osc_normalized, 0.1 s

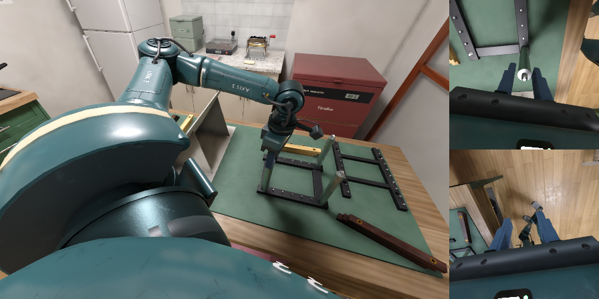R 388 -391 322, 0 1 -100, -73 -68 0, 46. L 398 306 176, 0 0 -100, -92 -38 0, 30. Base. Head 57 43. Camera 74 70 571, 40 62 -68, 84 -54 0

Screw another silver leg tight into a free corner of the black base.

[0.000, 0.000, 0.000, 0.000, 0.000, 0.000, 0.17, 0.000, 0.000, 0.000, 0.000, 0.000, -0.154, 0.97, 0.000, 0.000, 0.000, 0.000, 0.000]
